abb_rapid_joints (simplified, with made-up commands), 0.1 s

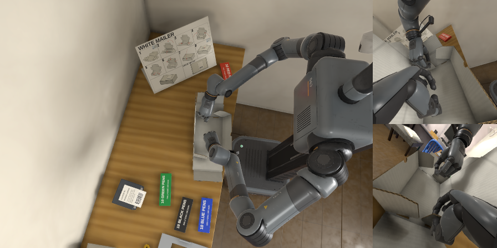R joints 11 38 -43 103 55 -49 -46, 468 -94 41, 15 -1 -99, 17 99 2, 0, tips 16 37 107, 24 50 110, 6 46 62, -14 43 56. L joints 53 58 -103 113 24 -18 36, 412 62 67, 0 0 -100, -37 93 0, 2, tips 18 -33 105, 25 -60 104, 6 -44 72, -13 -40 64. Torso joints 802. Base. Camera 487 405 1309, 6 -33 -94, -99 -15 -1
T_ROB_R: MoveAbsJ [11.1,37.8,-43.2,102.7,54.7,-49.4,-46.5], v10, fine, tool0;
T_ROB_R: g_MoveTo 0.0;
T_ROB_R: Set_thumb [16.5,36.9,106.6];
T_ROB_R: Set_index [24.2,50.4,109.5];
T_ROB_R: Set_middle [5.6,45.6,61.9];
T_ROB_R: Set_ring [-13.6,43.0,56.3];
T_ROB_L: MoveAbsJ [53.3,58.4,-103.3,112.5,23.8,-17.8,36.0], v10, fine, tool0;
T_ROB_L: g_MoveTo 2.5;
T_ROB_L: Set_thumb [18.2,-33.0,104.5];
T_ROB_L: Set_index [25.3,-59.9,103.8];
T_ROB_L: Set_middle [5.6,-43.9,72.5];
T_ROB_L: Set_ring [-13.2,-40.4,64.3];
Set_torso [802.1];
Set_base [0.0,0.0,0.0];

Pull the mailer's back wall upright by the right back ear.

T_ROB_R: MoveAbsJ [12.6,36.5,-44.5,98.0,57.8,-49.6,-49.3], v200, fine, tool0;
T_ROB_R: g_MoveTo 0.4;
T_ROB_R: Set_thumb [21.3,58.2,94.8];
T_ROB_R: Set_index [23.3,30.6,91.1];
T_ROB_R: Set_middle [5.6,45.0,63.6];
T_ROB_R: Set_ring [-13.5,43.0,56.3];
T_ROB_L: MoveAbsJ [55.7,61.7,-104.0,117.4,25.2,-19.1,36.0], v200, fine, tool0;
T_ROB_L: g_MoveTo 18.6;
T_ROB_L: Set_thumb [17.2,-22.0,107.5];
T_ROB_L: Set_index [26.0,-70.3,108.4];
T_ROB_L: Set_middle [5.6,-43.9,74.5];
T_ROB_L: Set_ring [-13.2,-40.4,66.3];
